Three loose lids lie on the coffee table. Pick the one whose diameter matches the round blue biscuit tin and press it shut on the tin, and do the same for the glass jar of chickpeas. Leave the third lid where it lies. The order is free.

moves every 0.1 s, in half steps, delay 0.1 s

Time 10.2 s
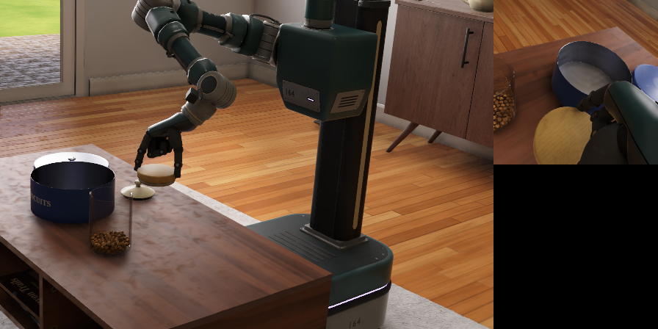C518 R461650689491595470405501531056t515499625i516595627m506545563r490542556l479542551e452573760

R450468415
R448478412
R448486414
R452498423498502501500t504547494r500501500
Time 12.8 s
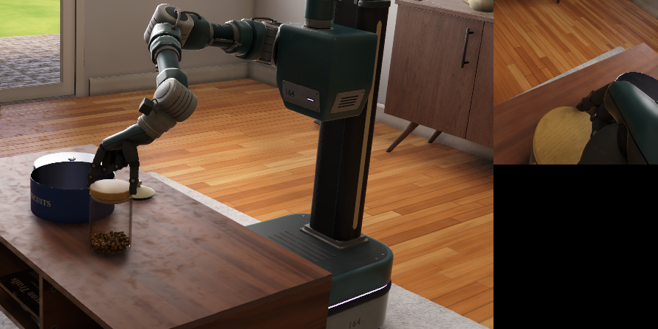C518 R442651656491595470405501532056t516499625i516595626m506545563r490543556l479542551e462583742

R502528500
R502526500
Rt502548494i502453496
hold
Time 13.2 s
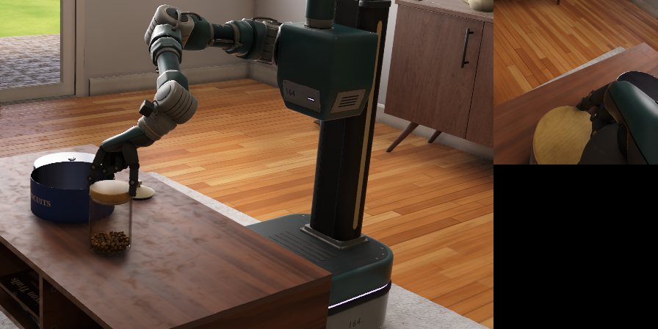C518 R442652657490594469405500532057t516499625i516595626m506545563r490543556l479542551e462584742

hold
R502514499t500525500i500476501
R504506499t500499500i500499500
R504504499i500501500
Rt500499500i500501500
R504500501t500499500i500501500
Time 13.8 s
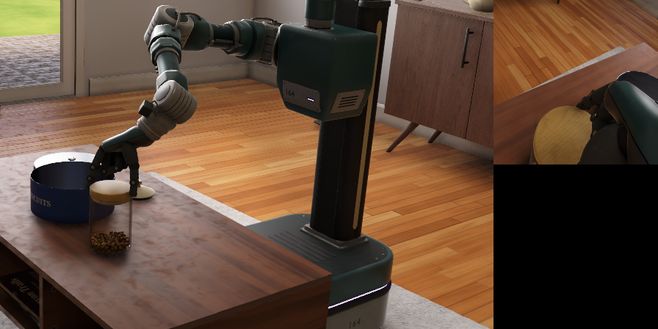C518 R442652656491595470405501532060t516496625i516598626m506545563r490543556l479542551e462584742

Rt500498500
Rt500493499i500504499m500499504r500499502l500498502
Ri500506498m500498507r500498506l501497503
Rt499495499i499506498m500498507r500499505l500498505
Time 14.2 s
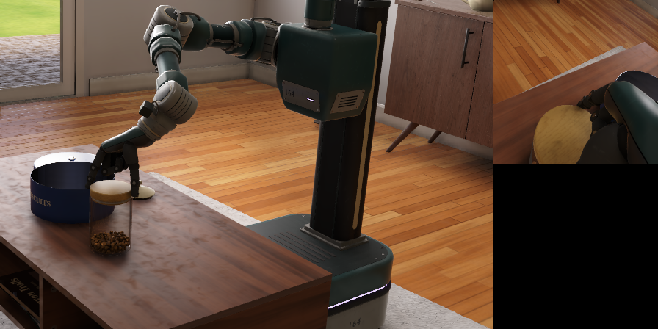C518 R442652656491595470405501532065t516493624i516601625m506545564r490542557l478541552e462584742

Ri499502499m500500506
R500496500m500500505r500500502l500500502
R500484502r500500502l501500502
R498466510500502500500t500503501i500491502r500499504l501500503
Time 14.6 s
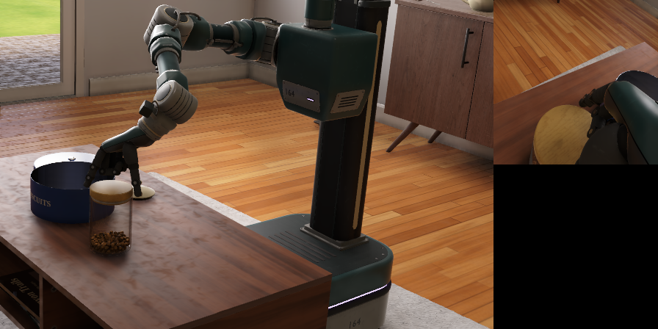C518 R442652656491595470405501532071t515488623i515605624m506544572r490541562l478539556e462583742

R494450527500508500500t500509501i500486502
R485442548500512502500t500514501i500484501
R475450574500516502500t500513500i500488500
R468466593500520500500t500511500i500489500
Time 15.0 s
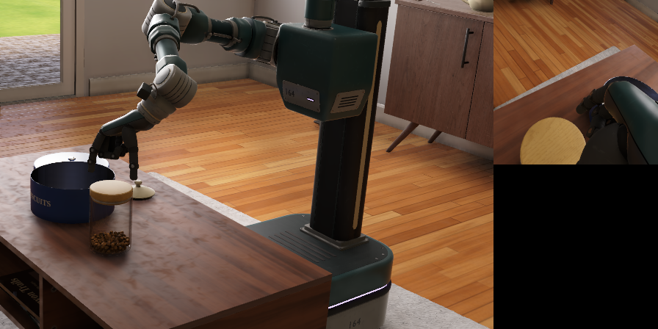C518 R439641663488595470407500537051t515500625i515589626m506543574r490540566l479539559e458575750

R464482603500520500500t500512500i500495500e464466576
R464494604500520500500t500506500i500496500e468470577
R466504605500522502500t500504500i500496500
R466510605500522500500t500503500
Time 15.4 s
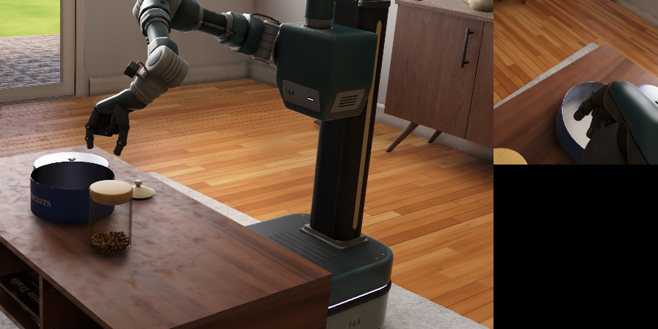C518 R432637682484594471413500549036t515511624i515582626m506543574r490540566l479539559e452571762

R464516604500520500500
R464518604500520500500t500499500
R466522603501522502500t500507499i500492499m500500499r500500499
R466526603501522502500t500503500i500499500m500500501r499500500
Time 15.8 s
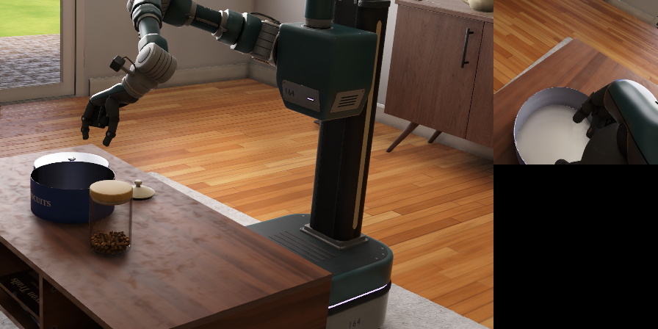C518 R424640706479594473422501562032t515513624i515578626m506543574r490540566l479539559e445571783

R464528603500522500500i500502500m500500501r500500501
R464530601500520500500t500499500r500500501
R464532601500520500500e496510573
R467534599500522502500e499510574
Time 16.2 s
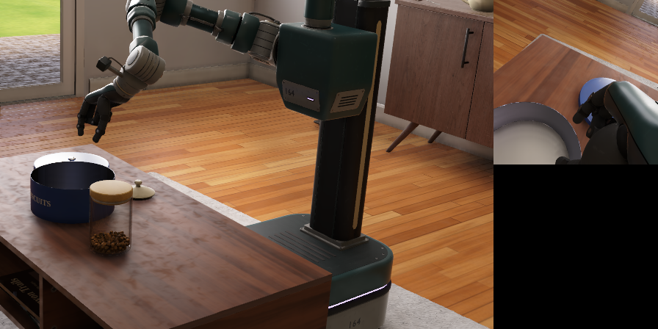C518 R417645725476594476431500572029t515516624i515577625m506543575r490540566l479539559e443574795

R465536599500522502500e501514574
R465538599500522502500e502526579
R465540599500520500500e504540581
R467542599500520500500
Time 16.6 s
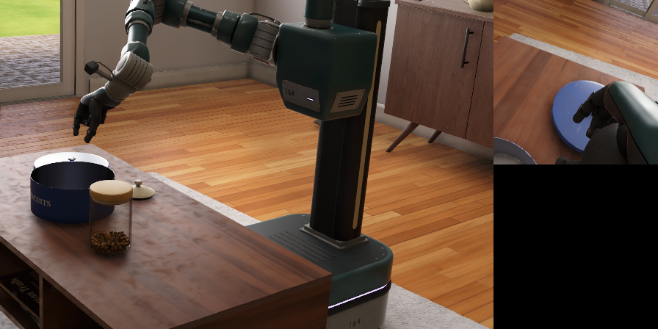C518 R409652746471594479442500582029t515516624i515578625m506543575r490540566l479539559e443578810

R467544597500522502500
R469546589500520502500e514538563
R471546580501518502500e513540552
R477542564501516502500e511526540
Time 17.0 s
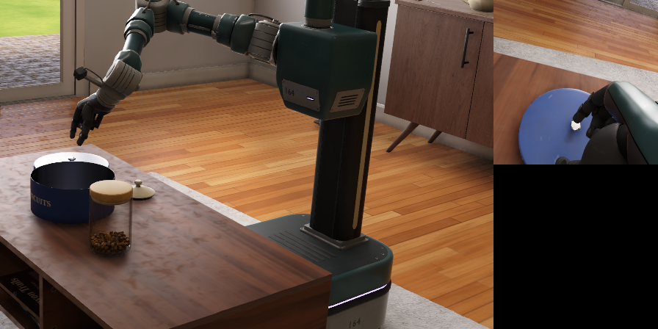C518 R402662768468593484456501590029t515516624i515578625m506543575r490540566l479539559e445589827

R486534542500512502500
R493526523
R498514508500502500500
hold
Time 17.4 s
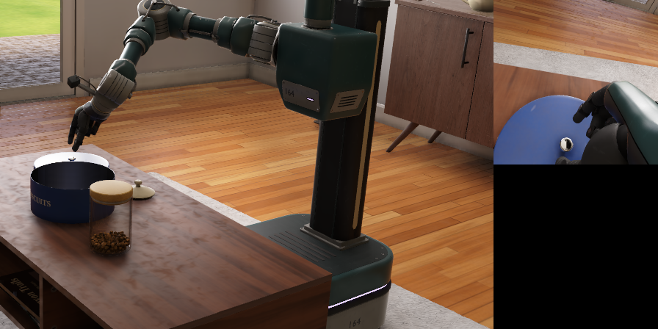C518 R398668776467593486462500593029t515516624i515578625m506543575r490540566l479539559e446591830

hold
R502500500
R502504500t500504500i500496500
R501514502t500505500i500495500
R500528502t500505500i500495500e500514502
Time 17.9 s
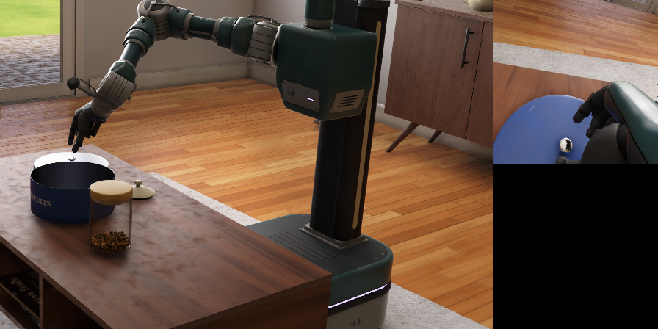C518 R399669776467593486463500593026t515518624i515576625m506543575r490540566l479539559e446591829

R500536502t500504500i500495500e500520502
R500538502t500501500i500498500e499518498
R502534500t500512498i501487497m500500498r500500498l500500499e499512498
R502526500t500502500i500498500m500501500r500500499l500500501
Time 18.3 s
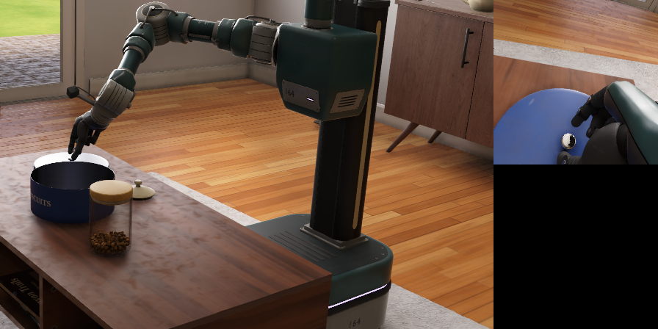C518 R398676776467593486463500593020t515522624i515571625m506543575r490540566l479539559e446595829

Rt500507499i500492499m500500499r500500499l500500499
Rt500496501i499505501m500500501r500500501l500500501
Ri499502501
Rt500502501i500498501
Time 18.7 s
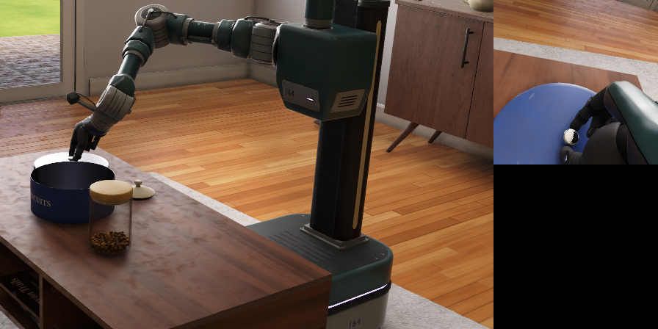C518 R398679777467593486463500593012t515528624i515566625m506543574r490540566l479539559e445596828

hold
Rt499505500i500495500
Rt499505500i500494500
Rt500511497i501488496m500500499r500500499l500500499
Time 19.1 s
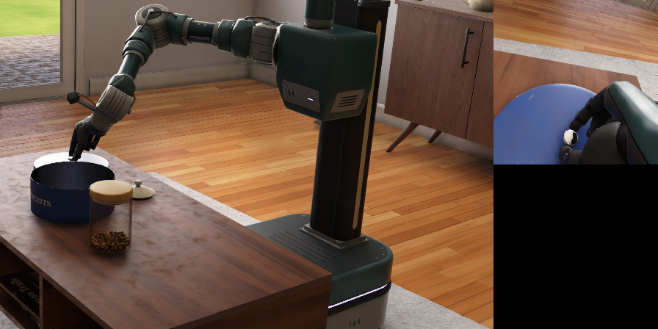C518 R398678777466593487463500593010t515529625i515564626m506543574r490540566l479539560e445596828

R502506499t503526490i505473489m500500497r500500497l501500497
Rt505537482i508465481
Rt504535483m500500497r500500497l501501497
Rt504536483i507465481m500500497r500500497l501500497
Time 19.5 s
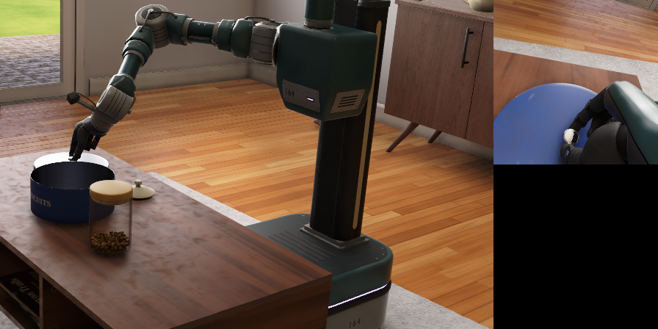C518 R399678777467593486463500593005t516533624i515561625m506544572r490540563l479539557e445596828

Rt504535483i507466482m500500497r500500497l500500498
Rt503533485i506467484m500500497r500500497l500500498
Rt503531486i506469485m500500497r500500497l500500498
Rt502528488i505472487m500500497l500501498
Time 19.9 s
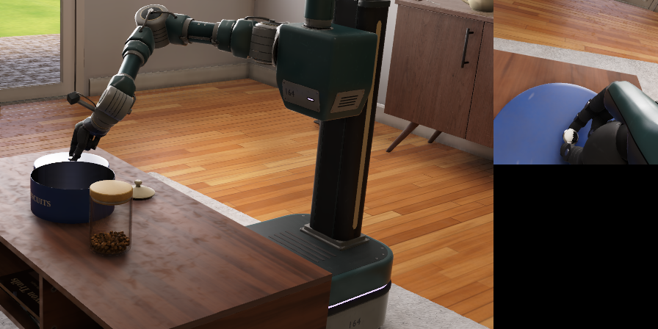C518 R399678777466593487463500593005t516533624i516561625m506544568r490540560l479540554e445596828

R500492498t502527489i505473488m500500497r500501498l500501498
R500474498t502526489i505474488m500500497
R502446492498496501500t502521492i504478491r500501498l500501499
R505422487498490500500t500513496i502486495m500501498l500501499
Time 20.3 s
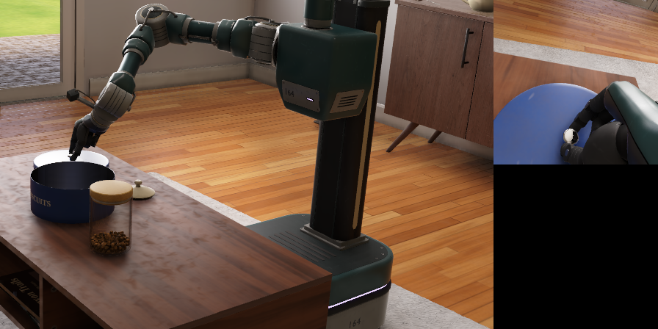C518 R398675776467593486463500593004t515533624i515561625m506544564r490541557l478541552e445596828

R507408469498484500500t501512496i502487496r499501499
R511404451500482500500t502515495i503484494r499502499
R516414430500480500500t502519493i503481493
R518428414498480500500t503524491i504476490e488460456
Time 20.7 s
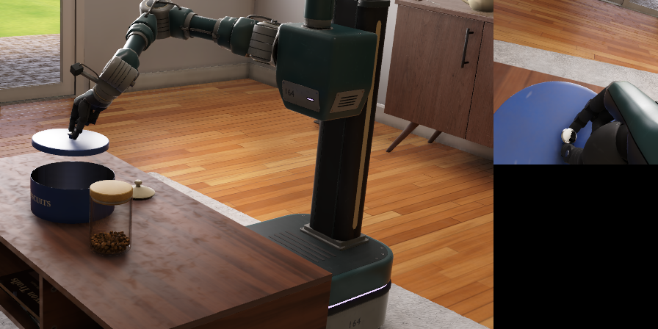C518 R401655767469593481451501587005t515532624i515560625m507545563r490543556l478542551e446589830

R521448400498478500500t504529488i506472487
R523462392498478500500t504531486i504470485
R524478388498480500500t506530487
R524488387498480500500t507529487i505472486
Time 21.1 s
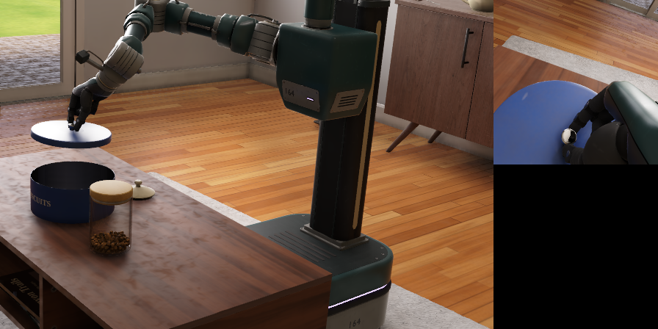C518 R404647748473593476440503580005t513533624i516560625m506545563r490543556l478542551e444584820

R524502387498480500500t506528488i504473488
R524508387498478500500t505527489i504475489
R522516394498480500500t505526489
R521518408496482499500t505525490i503476489
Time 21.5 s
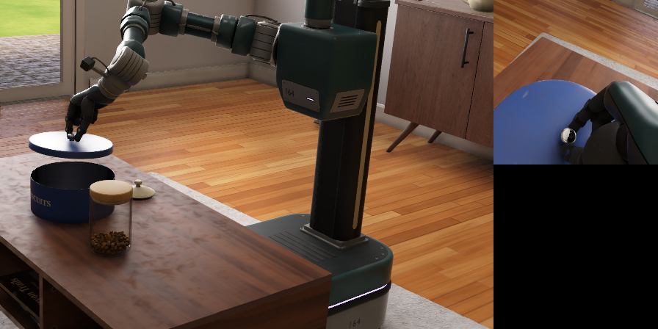C518 R410648721478593471428504569004t514533624i516560625m506545563r490543556l478542551e441584797

R516520432498486500500t505524490i504477490
R510520455498490500500
R505514477t504524491
Ri504478491
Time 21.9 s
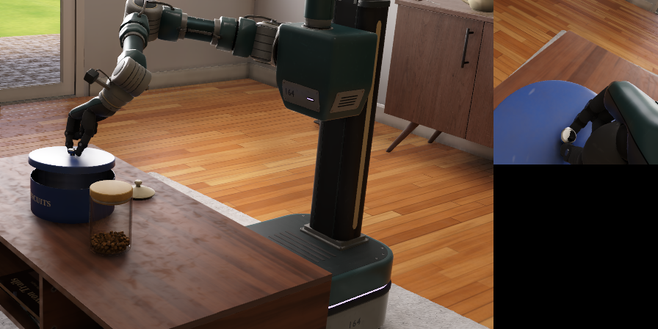C518 R412652711481593469423505564004t516533624i515560625m507545562r490543556l478542551e441586789

R502500499
hold
hold
R503502503
R504504509501500496500
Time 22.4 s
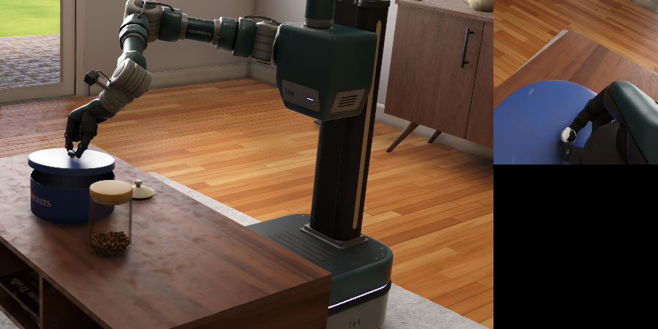C518 R412652711481593469423505564005t516533624i516560625m507545562r490543556l478542551e441586789

R504510509
R503514505
R502520500e501496496
R502524500
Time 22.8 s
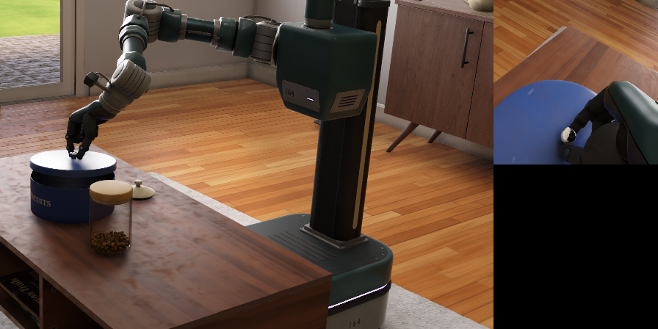C518 R412654712483593469423507564004t516533624i516560625m507545562r490543556l478542551e441587790

R501520496
R502514492
R503508488
R503506486
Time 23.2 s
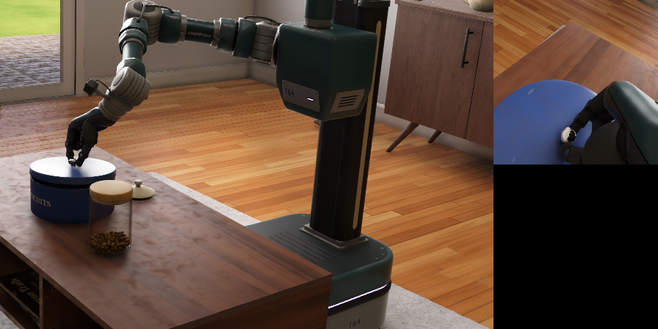C518 R412658711482593469423507564004t516533624i516560625m507545562r490543556l478542551e441588788

R501506488504500501500
R502508492508500500500
R501512494512500501500
R501514496512500501500
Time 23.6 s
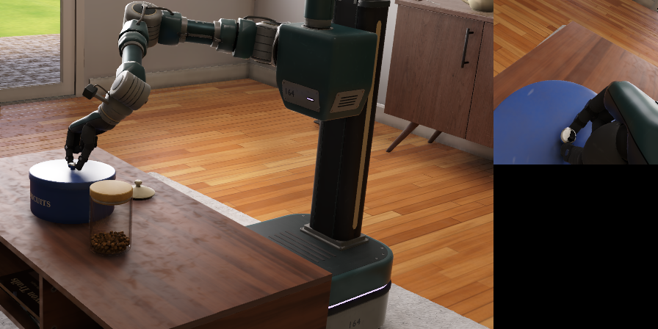C518 R412659709482594472423505564004t515533624i516560625m507545562r490543556l478542551e441588785

R500516498508500500500
R502516500
R502520500
R502524500
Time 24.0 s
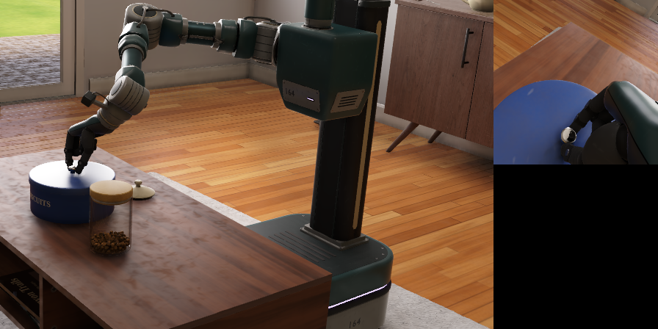C518 R412661709482596477423501564004t515533624i516560625m507545562r490543556l478542551e442589781

R500526498
Rt502524491i504477490
R502526500
hold
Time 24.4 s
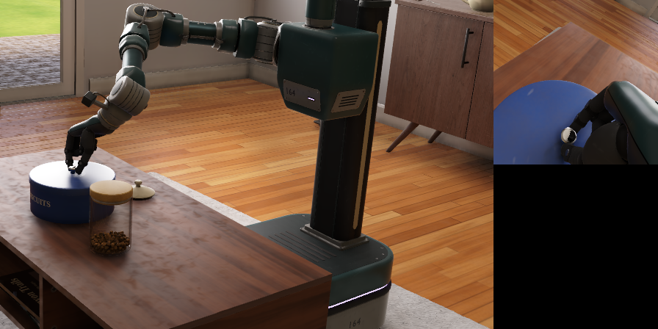C518 R413661709482596477423501564004t516533624i516560625m507545562r490543556l478542551e442590781

Rt501523491
R499518496t500511497i500490497
R499506496t499500500i499500500
R499504496t500499500i500501500
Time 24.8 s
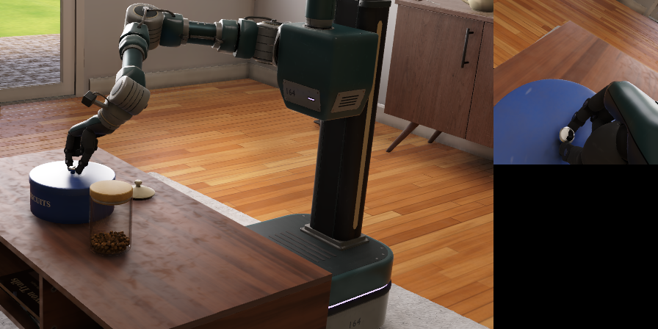C518 R413661709483596477423502564005t517532624i518560625m506545562r490543556l478542551e442589782

R500502498t500498500i500502500
Rt501498500i501502500
R500502498t501496500i501503500
R500492498t500488500i499511500m500499505r500498504l500500503
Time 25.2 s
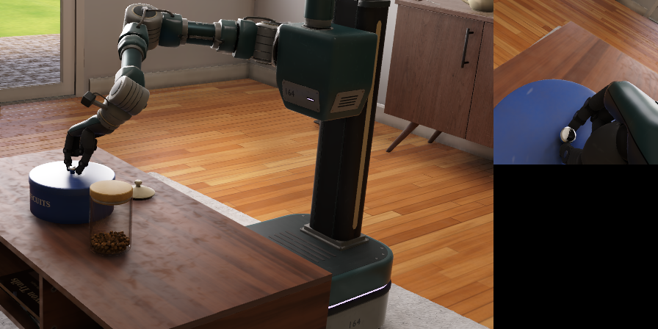C518 R412661709483596477423501564009t517530624i518563625m506545562r490543556l478542551e442589781

R502476500t499481500i498519500m500499506r500499504l500499503
R509450506t498482500i497520500m500500507r500498507l501498506
R516430512t499484500i498517500m500500506l501499503
R528426521t499485500i499515500m500500505r500500503l500500503
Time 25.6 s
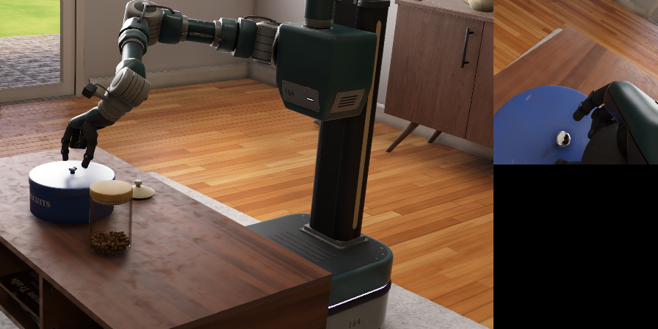C518 R413654709483596477423501564038t515511624i516584625m506544570r490540562l478540556e442587783

R538434529t500484500i500515500r500500502l500500502
R538452529t500484499i500515498m500500502r500500502
R530468521t500489499r500500502
R518484512l501500501
